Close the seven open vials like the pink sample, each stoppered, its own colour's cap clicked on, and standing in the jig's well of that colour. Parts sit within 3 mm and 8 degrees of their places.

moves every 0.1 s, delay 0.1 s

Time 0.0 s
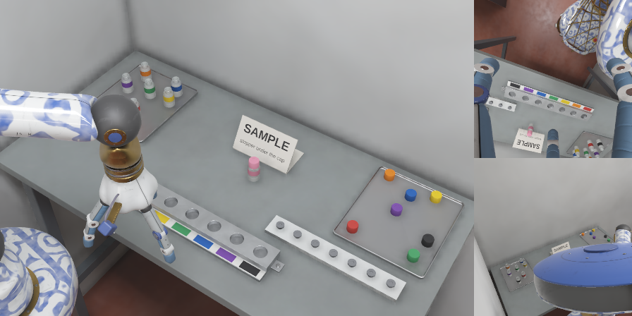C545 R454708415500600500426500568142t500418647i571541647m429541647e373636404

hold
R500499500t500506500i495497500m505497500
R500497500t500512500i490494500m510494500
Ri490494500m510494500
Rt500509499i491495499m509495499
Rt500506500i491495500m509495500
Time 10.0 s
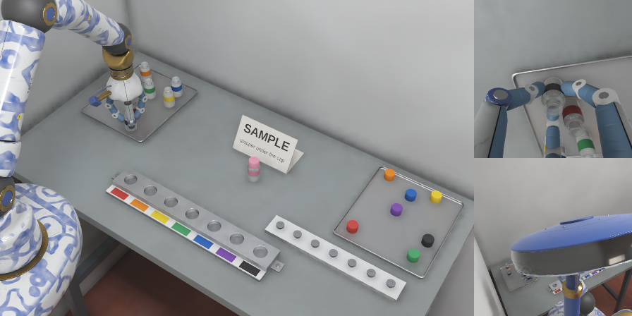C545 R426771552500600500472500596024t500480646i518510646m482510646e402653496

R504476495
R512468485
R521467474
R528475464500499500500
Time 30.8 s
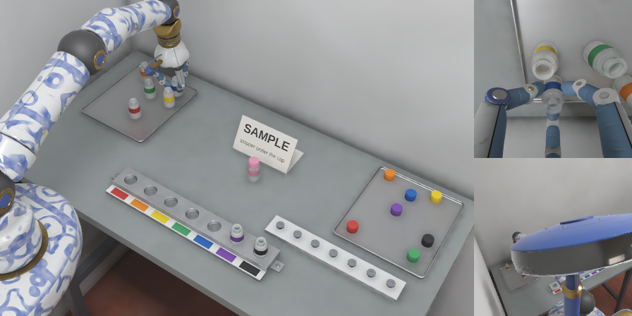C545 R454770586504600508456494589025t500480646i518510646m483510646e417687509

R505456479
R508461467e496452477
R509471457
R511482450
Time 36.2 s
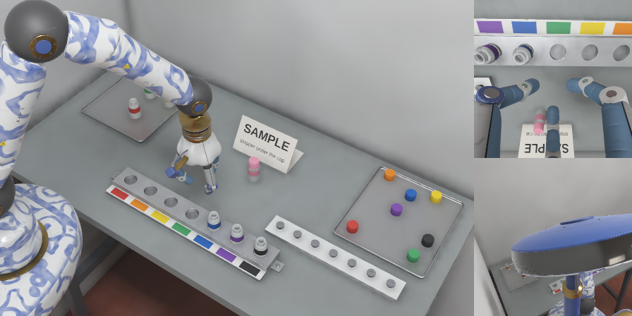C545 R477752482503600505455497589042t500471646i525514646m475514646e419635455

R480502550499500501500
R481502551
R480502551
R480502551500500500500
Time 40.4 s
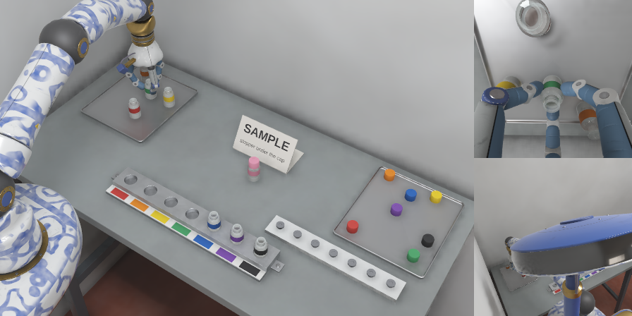C545 R435770584500600500456500590025t500478646i517510645m484509645e408682511

hold
hold
R500487497
R502474492
R506467478
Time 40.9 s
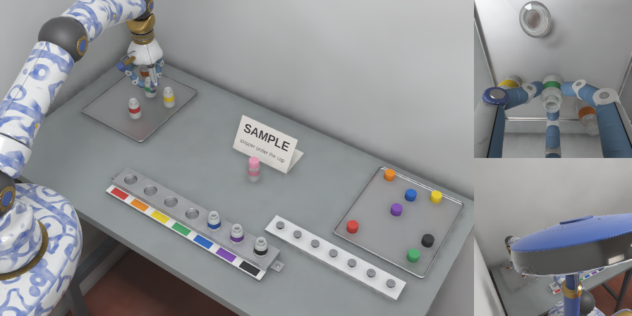C545 R436766583500600500456500590024t500478645i517510645m484509645e408680511

R511467464
R515475453
R516486448e501459469
R517496445
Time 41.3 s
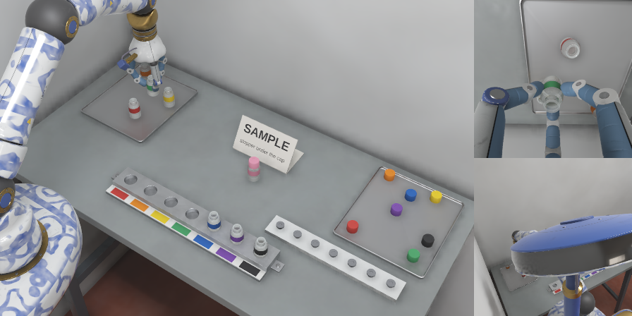C545 R440755570501600501456499590024t500478645i517510645m484509645e409662500

R517500444
R517502444
R517503444
R517504445
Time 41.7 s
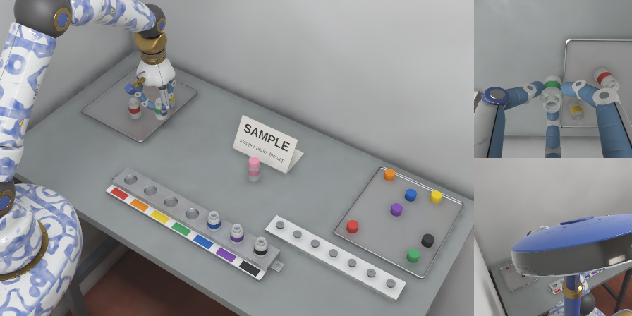C545 R447755547501600501456499590024t500478645i517510645m484509645e411648487

R517504445
R517503445
R517503445
R517504445
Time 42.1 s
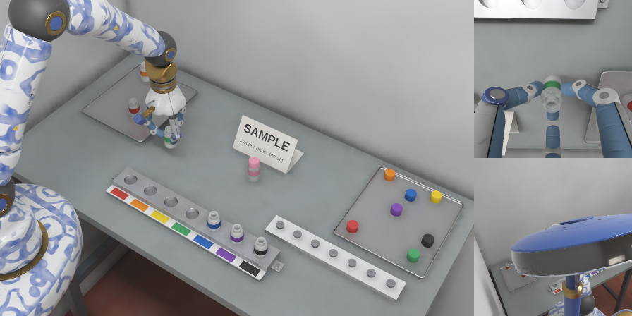C545 R456757520501600501455500590024t500478645i517510645m484509645e414641475

R517504445
R516503446
R516504447
R516505448
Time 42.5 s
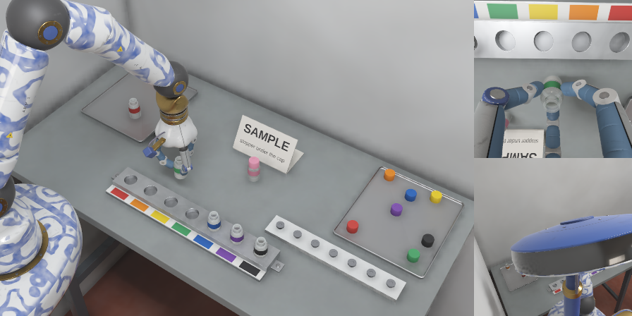C545 R464758497501600501455500590024t500478645i517510645m484509645e417637464

R515506451
R512507461
R508508473
R504505486
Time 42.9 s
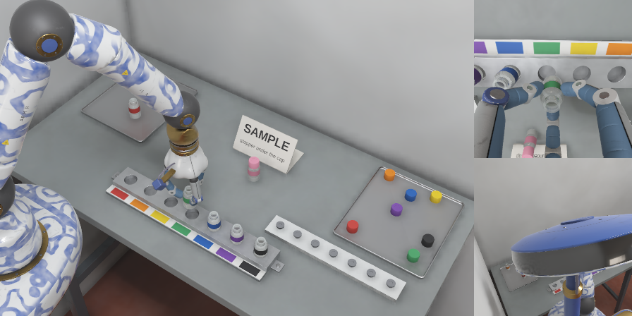C545 R470761478500600501455500589024t500478645i517510645m484509645e420637456

hold
hold
hold
R501500500
hold
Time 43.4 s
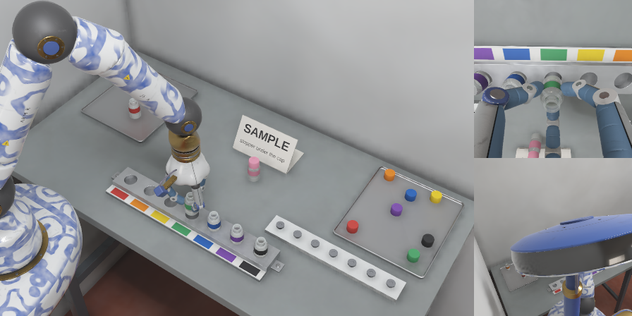C545 R471762476500600500455500590024t500478645i517510645m484509645e422637455

hold
hold
R499507501m514491493
R499514502
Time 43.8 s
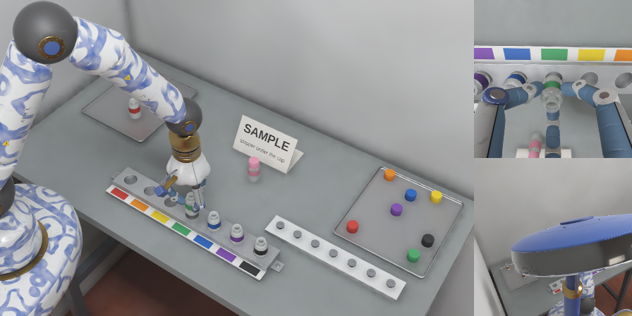C545 R471763476501600500456500590024t500478645i517510645m484509645e422637455

R500516502
R500513501
R499508500
hold
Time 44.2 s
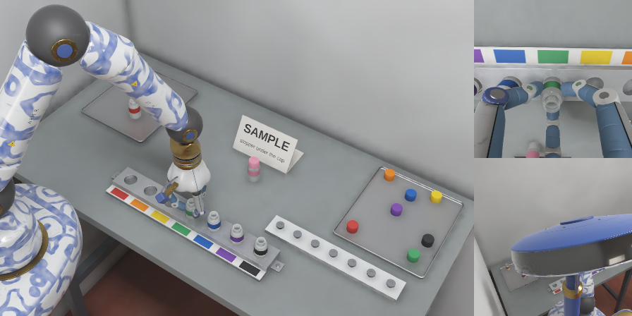C545 R471769476500600500456500590024t500478645i517510645m484509646e426640457

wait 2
R500500500t500506498i493496497m507495497
Rt500500501i499500500m501500500
Rt500499500i501500500m499500500
Rt500499500i501501500m499501500
Rt500498499i502501499m498501499
Rt500497500i502501500m498501500
Rt500496500i503502500m497502500
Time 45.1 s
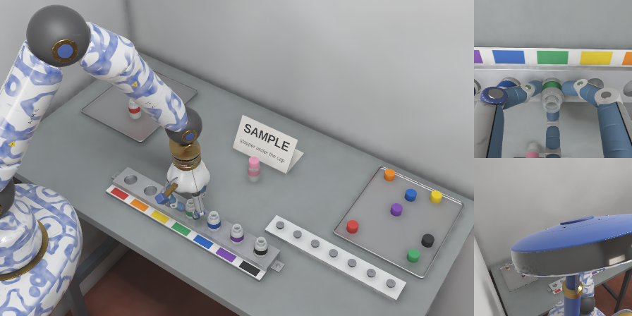C545 R470769476500600500456500590029t500475646i519511645m481511646e426640458

R500497500i504502500m495503500
R500487500i504502501m495503500
R500474500i503502501
R499460503i502501501m498501501
